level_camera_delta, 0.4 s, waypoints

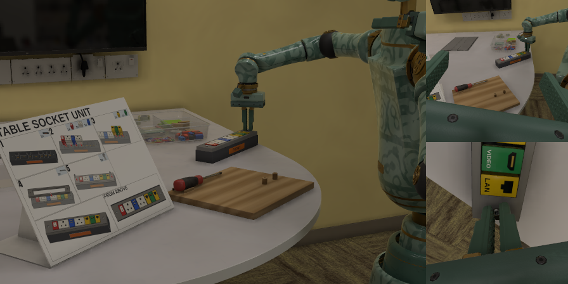R 121 483 2244, 2 100 1, -97 2 24, 8. L 384 100 1409, -53 7 85, 82 30 49, 110. Base. Camera 545, 0 23 97, 100 0 0

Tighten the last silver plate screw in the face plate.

R501501500502599501492 B500500500
